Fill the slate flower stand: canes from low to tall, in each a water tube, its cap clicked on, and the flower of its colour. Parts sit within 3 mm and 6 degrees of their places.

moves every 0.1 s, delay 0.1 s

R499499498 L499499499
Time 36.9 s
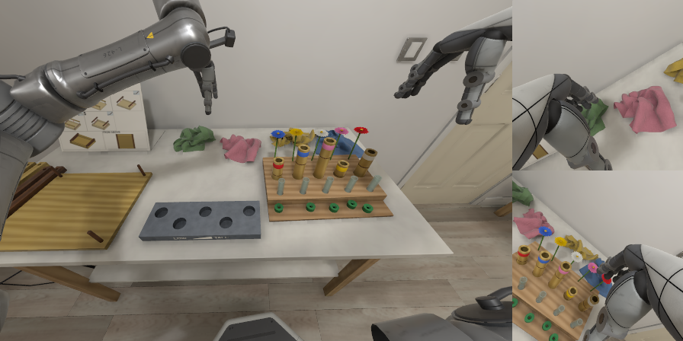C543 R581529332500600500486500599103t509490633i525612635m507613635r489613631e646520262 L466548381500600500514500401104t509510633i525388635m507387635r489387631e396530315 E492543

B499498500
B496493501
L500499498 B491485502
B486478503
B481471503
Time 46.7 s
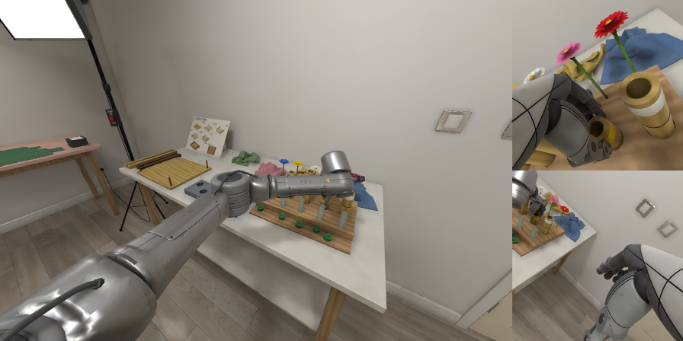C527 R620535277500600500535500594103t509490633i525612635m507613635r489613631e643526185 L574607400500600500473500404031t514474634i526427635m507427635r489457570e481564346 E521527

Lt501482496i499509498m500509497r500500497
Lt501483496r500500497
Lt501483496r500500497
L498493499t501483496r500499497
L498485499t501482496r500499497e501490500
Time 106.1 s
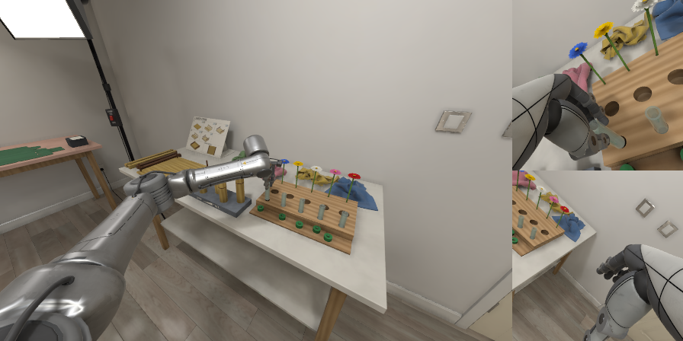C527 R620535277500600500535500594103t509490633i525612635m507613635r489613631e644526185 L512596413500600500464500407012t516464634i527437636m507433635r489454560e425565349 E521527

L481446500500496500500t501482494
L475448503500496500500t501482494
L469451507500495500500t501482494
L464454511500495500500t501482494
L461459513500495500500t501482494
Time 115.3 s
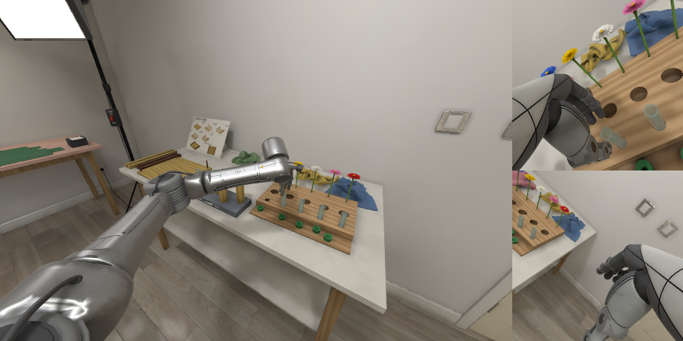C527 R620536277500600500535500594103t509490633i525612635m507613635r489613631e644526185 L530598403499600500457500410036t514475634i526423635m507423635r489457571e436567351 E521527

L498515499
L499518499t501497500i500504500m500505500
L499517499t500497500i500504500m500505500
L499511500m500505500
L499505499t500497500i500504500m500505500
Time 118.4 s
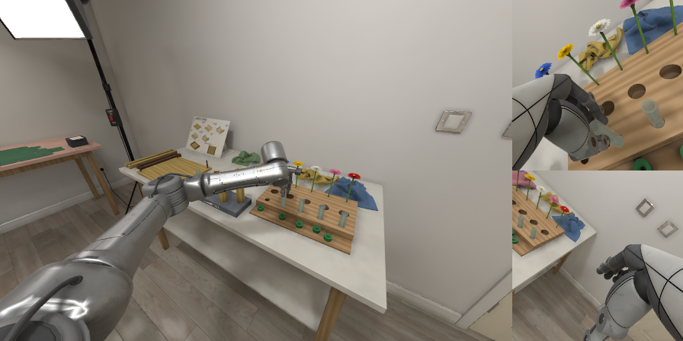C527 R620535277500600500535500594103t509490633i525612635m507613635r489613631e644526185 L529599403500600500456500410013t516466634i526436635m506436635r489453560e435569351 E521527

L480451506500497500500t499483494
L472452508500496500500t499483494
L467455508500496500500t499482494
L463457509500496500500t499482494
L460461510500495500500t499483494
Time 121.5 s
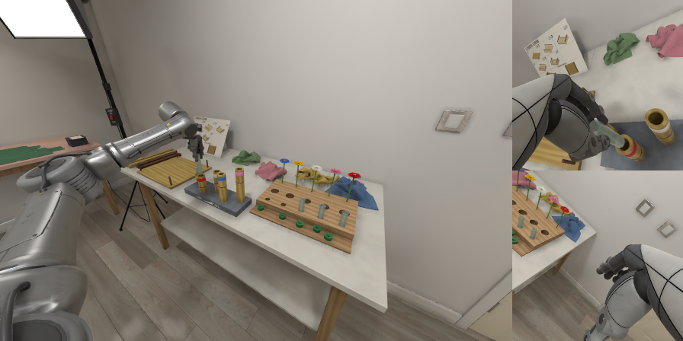C527 R621534277500600500535500594103t509490633i525612635m507613635r489613631e644525185 L432574434500600500495500400013t516466634i526437635m507436635r489453560e390549333 E521527

L500501499t497482494
L500505500499500500500t497482494
L500509500499500501500t497482494
L500511500499500501500t497482494
L500513499t497482494
L500514499t497483494
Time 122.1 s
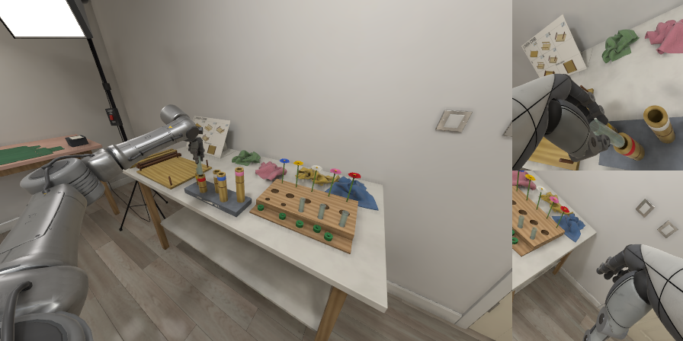C527 R621534277500600500535500594103t509490633i525612635m507613635r489613631e644525184 L432577434499600499495499400013t516466634i526437635m507436635r489453560e390550333 E521527

L500516499t497483494
L500520499t497483494
L499522499t497483495i498507498
L499521499t497483495
L500517499t497483494
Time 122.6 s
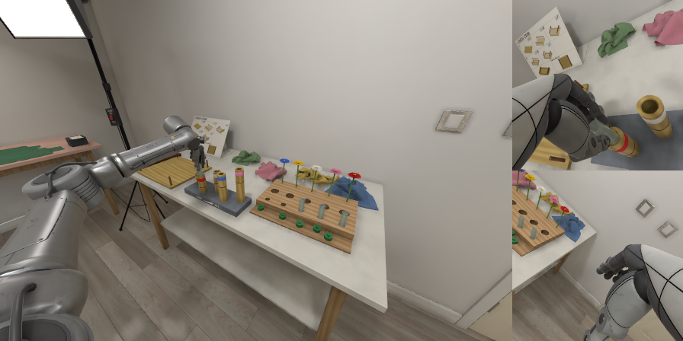C527 R621534277500600500535500594103t509490633i525612635m507613635r489613631e644525185 L432587434499600498495498400013t516466634i526436635m507436635r489453560e389554333 E521527

L500512498t496483494i499508497
L500507498t496483494
Lt496483494
L500500499t496483494
Lt496483495
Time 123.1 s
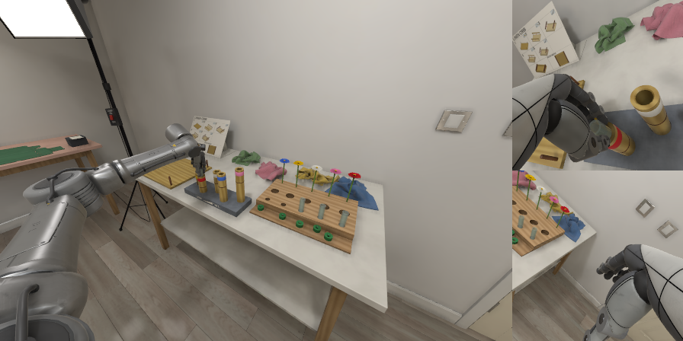C527 R621534277500600500535500594103t509490633i525612635m507613635r489613631e644525185 L432593434499600499495499400013t516466633i526437635m507436635r489453560e389557332 E521527

Lt496483495
L499498499t498491498i499504499m500505498
Lt500500499i500499500m500500501
L500497499t500500499m500499500
L500498499t500500499i500499500
Lt500501500i500499500m500499499
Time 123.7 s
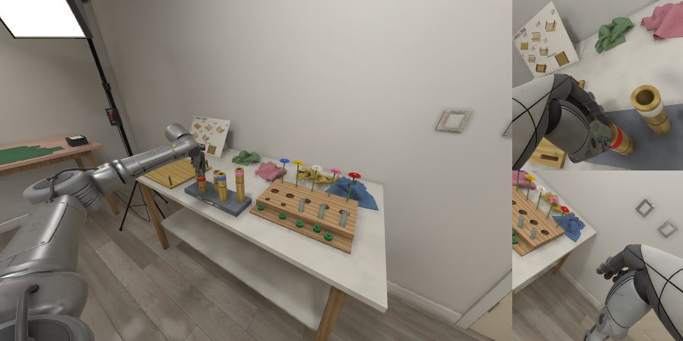C527 R621534277500600500535500594103t509490633i525612635m507613635r489613631e644525185 L432593434499600499495498400017t516468633i526435635m507435636r489453560e389557332 E521527

Li500499500m500499500
Lt499504500i500495500m500494500
Lt499505500i500493500m500493500r500502505
Lt499503500
Li499497500r500501506
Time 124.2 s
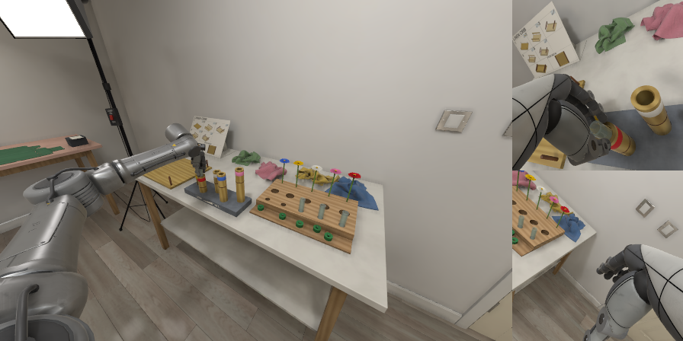C527 R621534277500600500535500594103t509490633i525612635m507613635r489613631e644525185 L432593434499600499495498400026t515472633i526430635m507430635r489454561e389557332 E521527

L500495499t500502500i499496500m500496500r500501506
L500489499i500496500m500496500r500501505
L501480499r500501504
L503472498
L512467495t500501501
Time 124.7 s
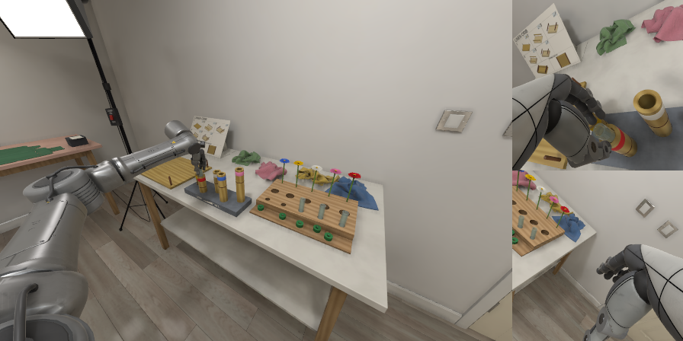C527 R621534277500600500535500594103t509490633i525612635m507613635r489613631e644525184 L432587434499600499495499400035t515474633i526424635m507424635r489456571e390554333 E521527

L526467491500502500500
L539471487500504500500e513489509
L547477484500505500500
L551483482500506500500
L552488481500507500500
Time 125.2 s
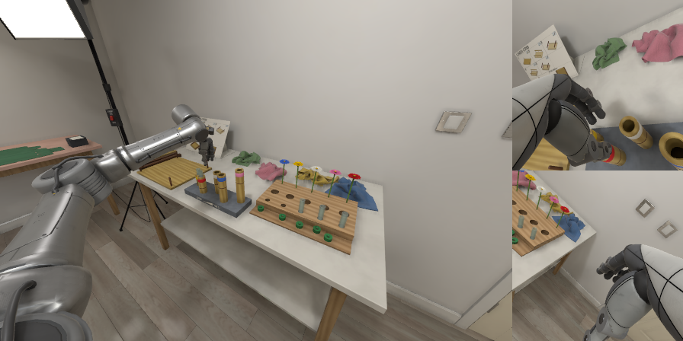C527 R621536277500600500535500594103t509490633i525612635m507613635r489613631e644526185 L447575430499600499491499400036t514475634i526424635m507423635r489456571e394551336 E521527

L552491481500507499500
L551495480500507499500
L551499480500507500500e522502512
L552501479500508500500e523503512
L552504479499508499500e525505512
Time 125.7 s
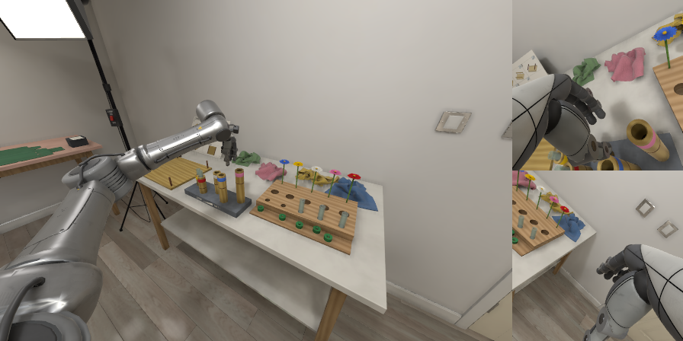C527 R621536277500600500535500594103t509490633i525612635m507613635r489613631e644526185 L474572420499600500478500402036t514475634i526424635m507423635r489456571e404552342 E521527

L551507479499507499500e526507512
L550510480500507499500e527508511
L550511480500508500500e529507511
L550513480500508500500
L549515479500507499500
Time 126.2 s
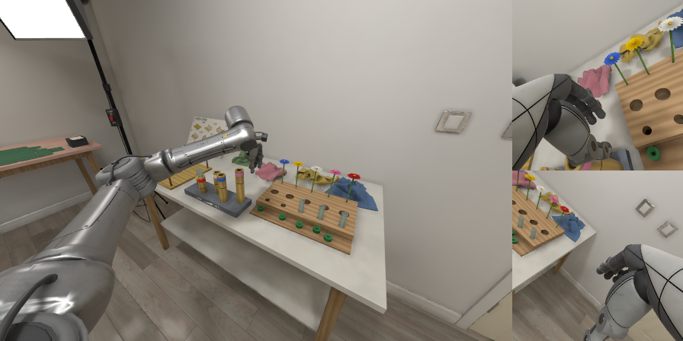C527 R621535277500600500535500594103t509490633i525612635m507613635r489613631e644526185 L501576410499600499465499406036t514475634i526424635m507423635r489456571e417554347 E521527

L549517480500507499500
L548518480500507499500
L547520481501507499500
L546522481501506499500
L544523483500505499500
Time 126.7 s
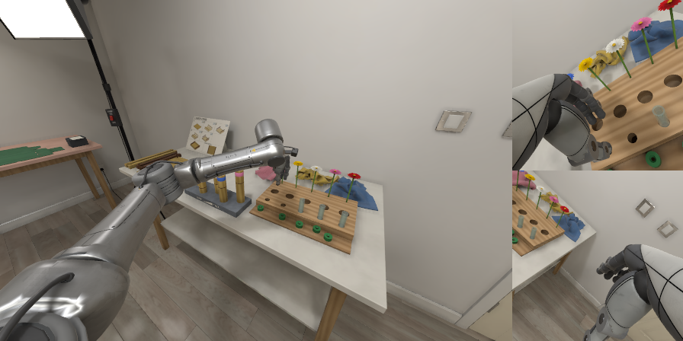C527 R620535277500600500535500594103t509490633i525612635m507613635r489613631e644526185 L529586399500600500453500412036t514475634i526424635m507423635r489456571e437562352 E521527

L540523484500504500500e532512501
L531520488e526509500
L520514492
L509509496
L502503498
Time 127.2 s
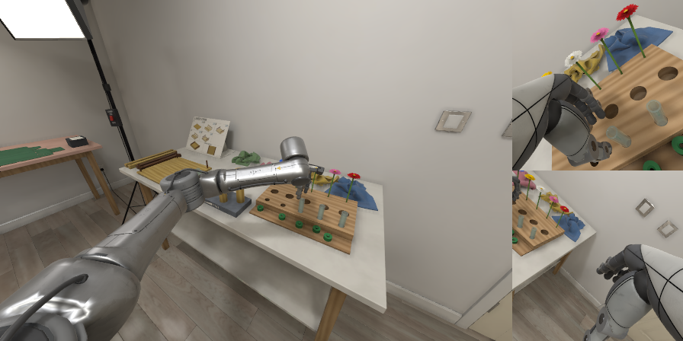C527 R620535277500600500535500594103t509490633i525612635m507613635r489613631e643526185 L545596393499600500449499414036t514475634i526424635m507423635r489456571e447566352 E521527

hold
hold
hold
L499503499t501496500i500503500m500503500
L499508499500501499500t501494500i500504500m500504500
L499515499i500504500m500504500
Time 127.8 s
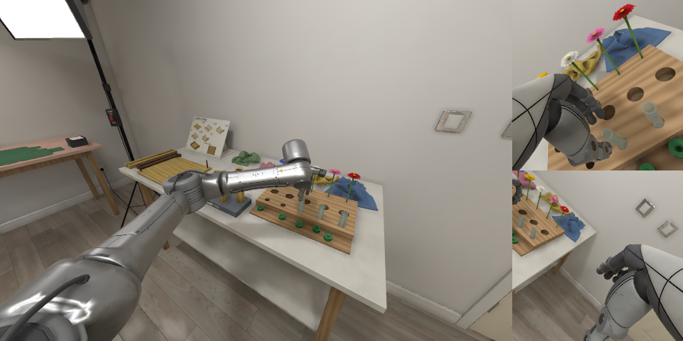C527 R620535277500600500535500594103t509490633i525612635m507613635r489613631e644526185 L547597393500600500449500414034t514474634i526424635m507424635r489456571e448567352 E521527

L498520499t501495500i500504500m500505500
L498518499t501496500i500504500m500504500
L499512499t501496500i500504500m500505500
L499505499t501496500i500505500m500505500
Lt501496500i500504500m500505500
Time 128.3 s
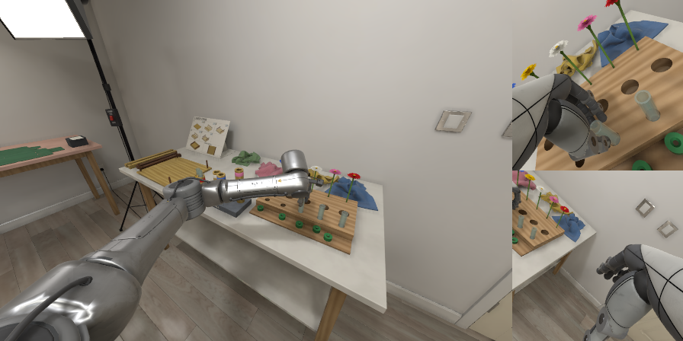C527 R620535277500600500535500594103t509490633i525612635m507613635r489613631e644526185 L547606393500600500448500415019t516466634i526431635m507431635r489456571e447572351 E521527

Lt500501500i499505500m500499500
Lt500495498i499501499m500502499
Lt501487496i499504498m500505497r500500498
Lt502483495i499505498m500507497r500500497
Lt501486496r500500497
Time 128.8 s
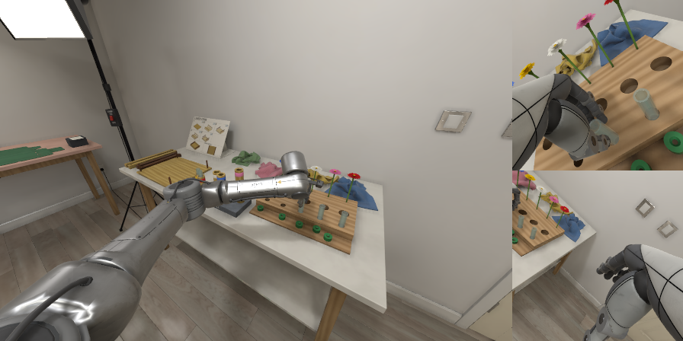C527 R620535277500600500535500594103t509490633i525612635m507613635r489613631e644526185 L547606393500600500448500415015t516465634i526434635m507433635r489456571e447573351 E521527

Lt501487496i499507498r500500497
Lt501488496r500500497
Lt501487496r500500497
Lt501487496r500500497
Lt501488496r500499497
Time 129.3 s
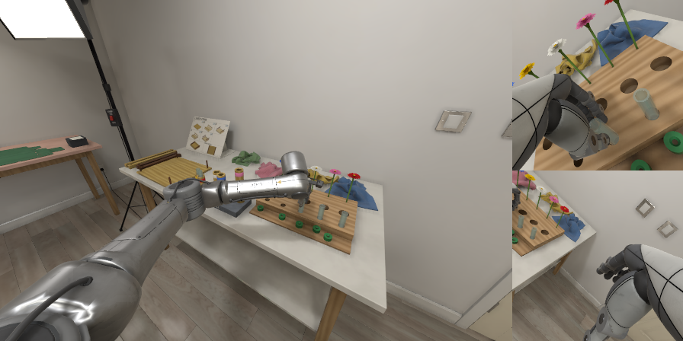C527 R620535277500600500535500594103t509490633i525612635m507613635r489613631e644526185 L547606393500600500448500415014t516464634i526434635m507434635r489456566e447573351 E521527

L499498499t501488496r500499497
L499492499t501488496r500499497
L499484499t501487496r500499498
L498473500t500487496
L496463502t500487496r500499499e501478503
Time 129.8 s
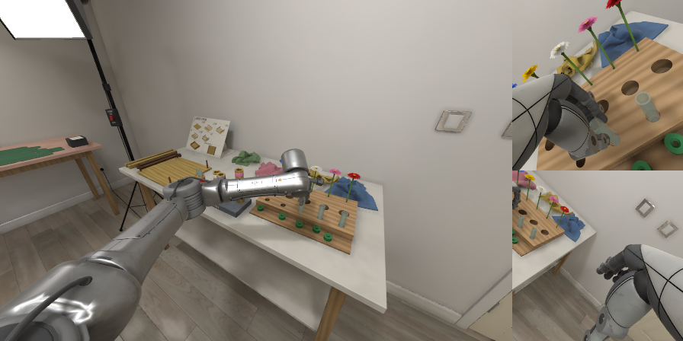C527 R620535277500600500535500594103t509490633i525612635m507613635r489613631e644526185 L547603393500600500448500414014t516464634i526434635m507434635r489455561e447571351 E521527

L487456507500498500500t500488496e495473503
L477456513500496500500t500488497e491472503
L467460517500495500500t500488497
L460463520500495500500t500487496
L456467520500495500500t500487496
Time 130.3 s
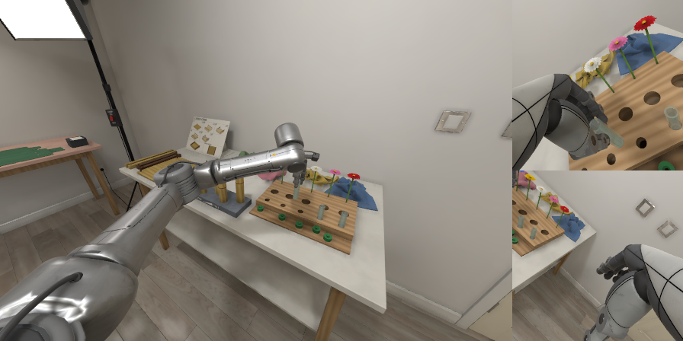C527 R620536277500600500535500594103t509490633i525612635m507613635r489613631e644526185 L536582399501600500453500412014t516464634i526434635m507434635r489454560e440557352 E521527

L454469520500494500500t500487496
L453472519500494500500t500487496
L452474520500494500500t500487496
L451476520500494500500t500487496
L449478520500494501500t500487496
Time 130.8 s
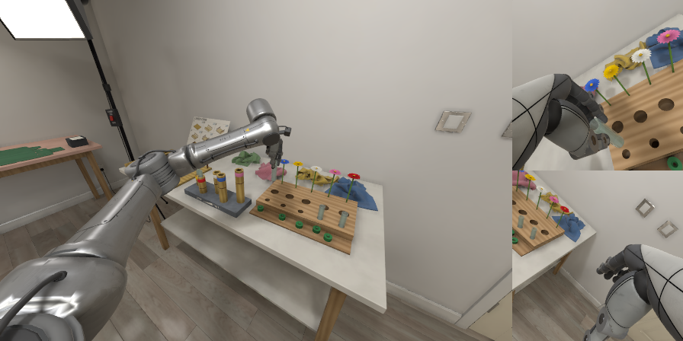C527 R620536277500600500535500594103t509490633i525612635m507613635r489613631e644526185 L515568408501600500461501408014t516464634i526434635m507434635r489454560e429551351 E521527

L448479519500493501500t500486496m499507498e477486493
L449480519500493500500t500485496i498507498e477486492
L448481519500493500500t500485495i498508498m499508497
L448483519500494500500t500484494i498509497
L447486519500494500500t501482493i499510496m500509496
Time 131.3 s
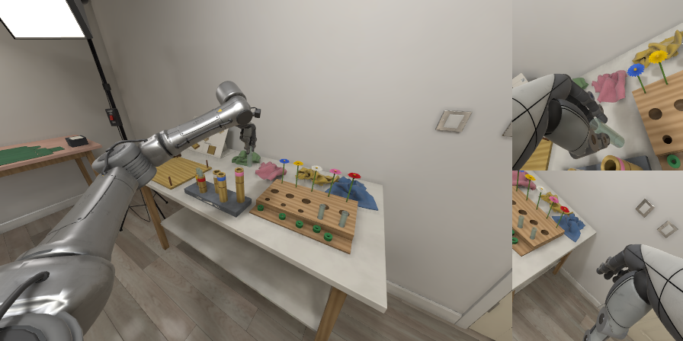C527 R621535277500600500535500594103t509490633i525612635m507613635r489613631e644526185 L489557419501600500472500404014t516463634i526434635m506434635r489454560e416544347 E521527

L447489519500494500500t500482493
L446493519501494501500t500482494i498509497
L447498518501494501500t500482494
L453507516500495500500t500483494e484500492
L463516513500496500500t500483494
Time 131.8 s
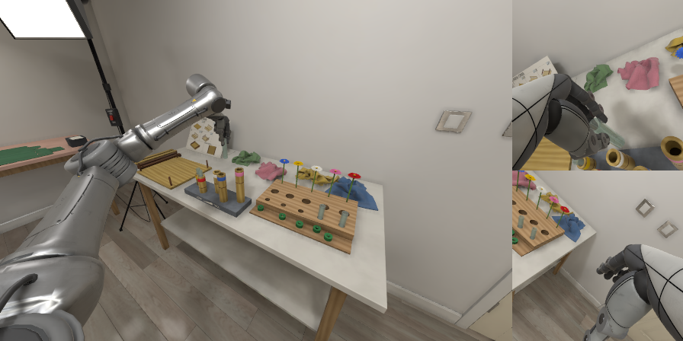C527 R621535277500600500535500594103t509490633i525612635m507613635r489613631e644526185 L460553430501600500484500401013t516463634i526434635m506434635r489454560e404542341 E521527

L477525508t500483494i499510497
L490531503t500483494
L498527500501499500500t500483494
L501519498t500483494
L501509498t500483494
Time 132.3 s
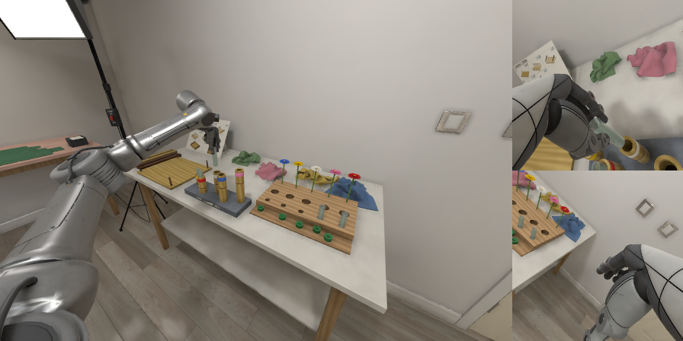C527 R621535277500600500535500594103t509490633i525612635m507613635r489613631e644526184 L451566433501600500487500401013t516463634i526434635m506434635r489454560e400548339 E521527

Lt500483494
Lt500483494
Lt499483494
L500500498t499483494
L500503498501500499500t499483494
L499507497502500499500t499483494
L499510498t499483494
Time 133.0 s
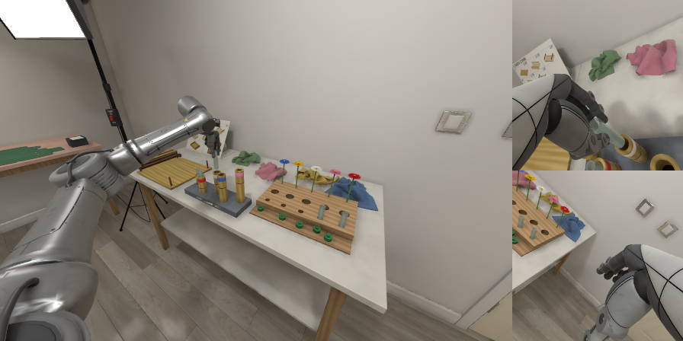C527 R621535277500600500535500594103t509490633i525612635m507613635r489613631e644526185 L452569433501600501487501401013t516463634i526434635m507434635r489454560e399549339 E521527

L499512498501500499500t499483494
L500514499t499483494
L499515499t499483494
L499518499t499483494
L499521499t499483494
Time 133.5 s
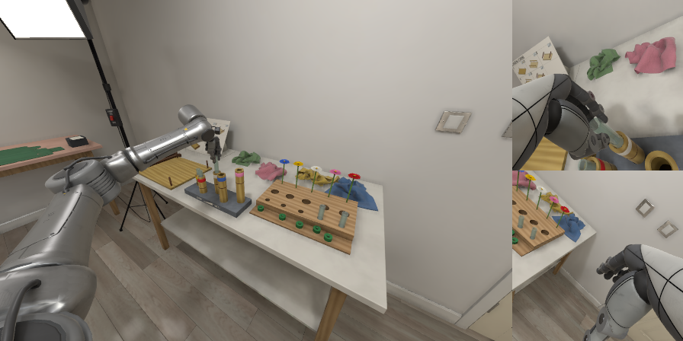C527 R621535277500600500535500594103t509490633i525612635m507613635r489613631e644526185 L452577433502600502487503401013t516463634i526434635m506434635r489454560e396554337 E521527

L500522499t499483494
L500520499t499483494
L500515499t499483494
L500510499t499483494
L500504499t499483494
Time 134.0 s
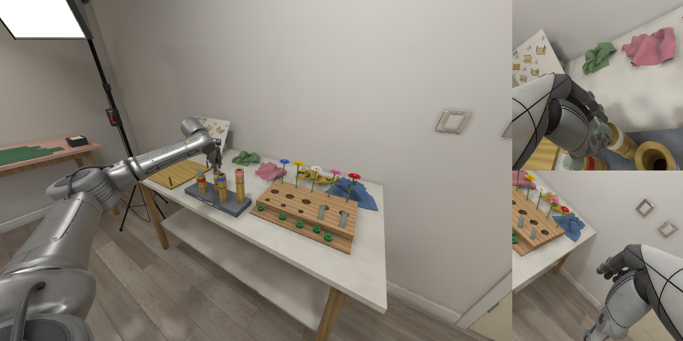C527 R621535277500600500535500594103t509490633i525612635m507613635r489613631e644526185 L452586433502600502487503401013t516463634i526434635m506434635r489454560e395558337 E521527

Lt499483494
Lt499483494
Lt499483494
Lt499487496i498507497m500507497
Lt499496499i499503499m500502499
L500498499t500501500i500499500m500499500
hold
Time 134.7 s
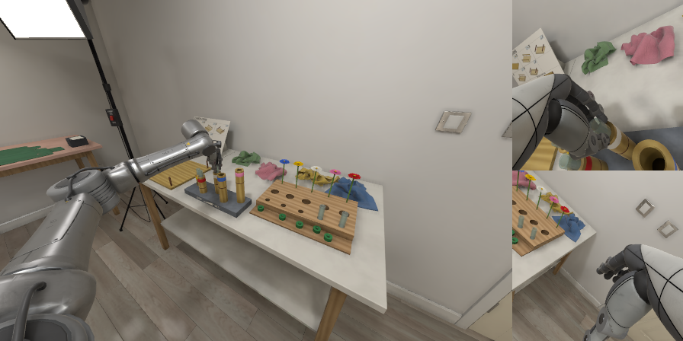C527 R621535277500600500535500594103t509490633i525612635m507613635r489613631e644526185 L452588433502600502487503401015t516465634i526434635m507434635r489454560e395559337 E521527

Li500499500m500499500
Lt500500499i500499500m500499500
Lt500502500i500497500m500497500
Lt499506500i500494500m500494500r500501503
Lr500502506
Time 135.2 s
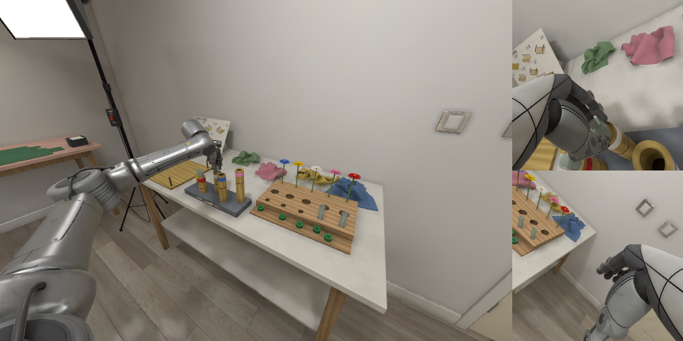C527 R621535277500600500535500594103t509490633i525612635m507613635r489613631e644526185 L452588433502600502487503401019t516466634i526431635m507431635r489454560e395559337 E521527

Li499497500m500497500r500503507
L499498499t500502500r500501506
L499493499t499504500i500497500m500497500r500500505
L500485499i500497500
L502476498r500500502
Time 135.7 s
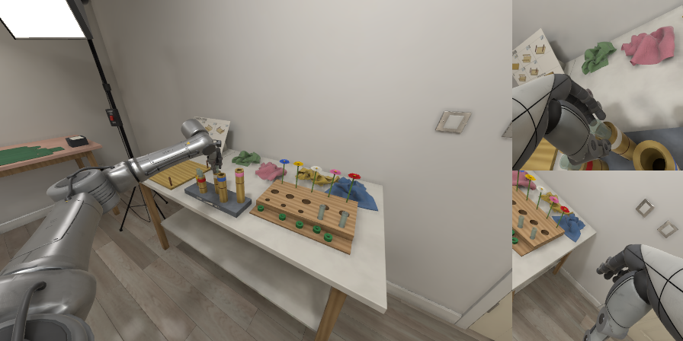C527 R621535277500600500535500594103t509490633i525612635m507613635r489613631e644526185 L452587433502600502487503401031t515472634i526426635m507426635r489456569e395558337 E521527

Re499498499 L505470496500501500500e506485504
L517470491500503501500
L530474486500504501500
L541482481500506500500
L547489478500507500500
